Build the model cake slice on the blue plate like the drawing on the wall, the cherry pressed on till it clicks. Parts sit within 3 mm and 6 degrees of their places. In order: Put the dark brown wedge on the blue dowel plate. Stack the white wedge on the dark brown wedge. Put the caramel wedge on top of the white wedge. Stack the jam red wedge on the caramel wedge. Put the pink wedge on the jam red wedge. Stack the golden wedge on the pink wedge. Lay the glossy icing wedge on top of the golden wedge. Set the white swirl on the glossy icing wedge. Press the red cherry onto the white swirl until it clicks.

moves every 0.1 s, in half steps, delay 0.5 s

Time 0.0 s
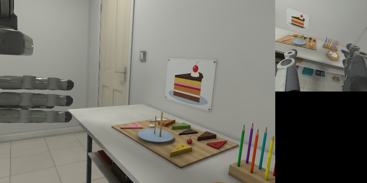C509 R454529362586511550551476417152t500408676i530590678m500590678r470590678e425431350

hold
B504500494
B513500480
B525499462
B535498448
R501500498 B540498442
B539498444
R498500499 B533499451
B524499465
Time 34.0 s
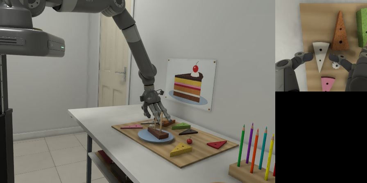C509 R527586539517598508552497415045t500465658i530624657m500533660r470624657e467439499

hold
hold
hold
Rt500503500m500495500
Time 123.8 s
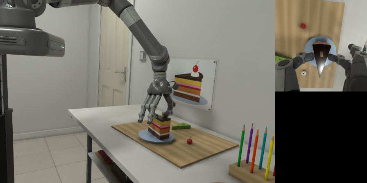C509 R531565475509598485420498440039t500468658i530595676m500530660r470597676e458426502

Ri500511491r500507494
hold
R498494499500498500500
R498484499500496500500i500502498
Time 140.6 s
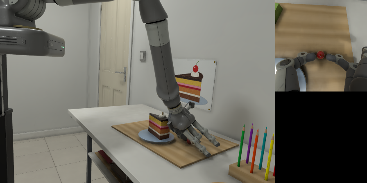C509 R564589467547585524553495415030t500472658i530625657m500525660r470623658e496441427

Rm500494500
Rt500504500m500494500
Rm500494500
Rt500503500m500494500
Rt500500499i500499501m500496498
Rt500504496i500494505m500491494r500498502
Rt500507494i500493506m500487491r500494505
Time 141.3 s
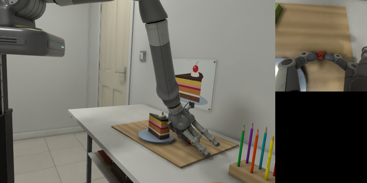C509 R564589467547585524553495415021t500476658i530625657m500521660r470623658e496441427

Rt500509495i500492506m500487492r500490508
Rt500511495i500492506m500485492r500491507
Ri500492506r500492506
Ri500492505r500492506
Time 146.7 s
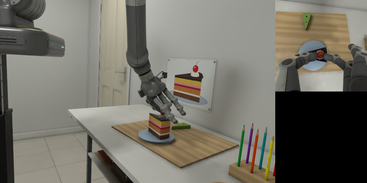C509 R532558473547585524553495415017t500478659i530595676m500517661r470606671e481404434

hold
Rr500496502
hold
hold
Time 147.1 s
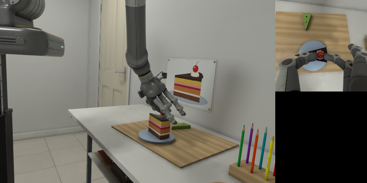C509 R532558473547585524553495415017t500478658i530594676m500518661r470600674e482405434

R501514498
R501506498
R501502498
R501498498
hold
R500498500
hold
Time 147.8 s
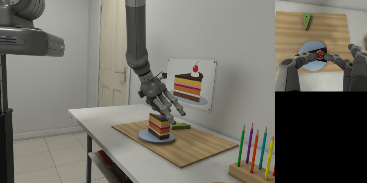C509 R532558473547585524553495415017t500478658i530594676m500518661r470594677e482405434

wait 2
Rt500512494m500481489
Rt500499500m500499500
Rt500498500m500501500
Rt500497500m500503500
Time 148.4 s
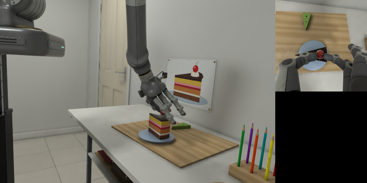C509 R532558473547585524553495415016t500477659i530594676m500517662r470594677e481404434

Rt500496500m500505500
Rt500493499i500509496m500509499r500509496
Rt500496499i500516491r500517491
Ri500521488m500505499r500523486
Ri500519487m500502499r500520486
Ri500515489
Rt500501500i500509493r500508493
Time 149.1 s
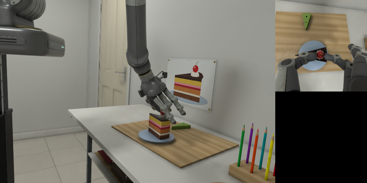C509 R532558473547585524553495415023t500474659i530595676m500520662r470594677e481404434

Ri500506496r500505496
hold
Ri500501499
hold
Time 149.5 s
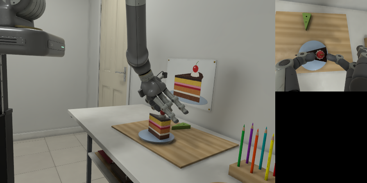C509 R532558473547585524553495415032t500471658i530614665m500526661r470615665e481404434

R498494499t500491500m500508500
R495484497t500488507m500517513
R490470494t500479517m500522518
R486454492t500481517m500516515
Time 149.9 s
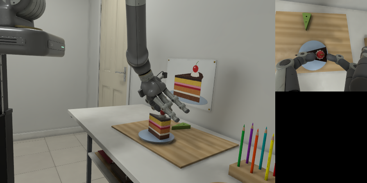C509 R532558473547585524553495415031t500472658i530624657m500526660r470625657e481404434

R483438490m500509507
R483424490
R486422492
R490430494
R494444499
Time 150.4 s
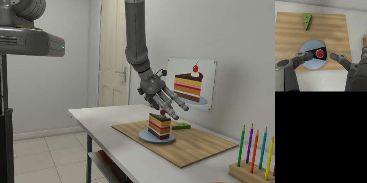C509 R531554472547585524553495415057t500461664i530624657m500542671r470624657e479401433

R498460499
R498476499
R500486500
R502492501
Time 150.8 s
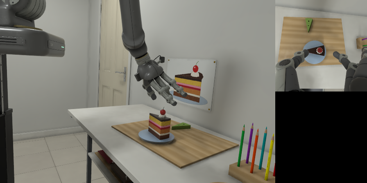C509 R527539470547585524553495415082t500446677i530624657m500551678r470624657e468388431

hold
hold
hold
hold
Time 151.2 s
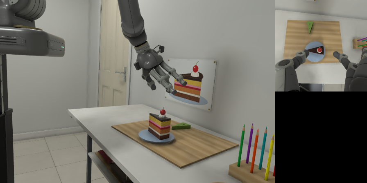C509 R526529470547585524553495415080t500448676i530624657m500551678r470624657e460381430

hold
hold
hold
hold
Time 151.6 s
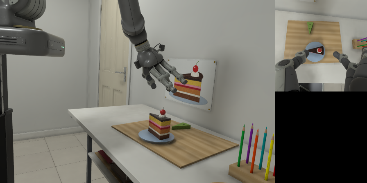C509 R526528470547585524553495415080t500448676i530624657m500551678r470624657e459380430

hold
hold
hold
hold
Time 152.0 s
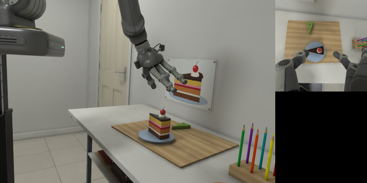C509 R526528470547585524553495415080t500448676i530624657m500551678r470624657e459380430

hold
hold
hold
hold
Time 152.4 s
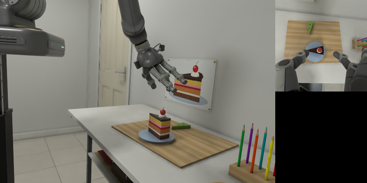C509 R526528470547585524553495415080t500448676i530624657m500551678r470624657e459380430

done
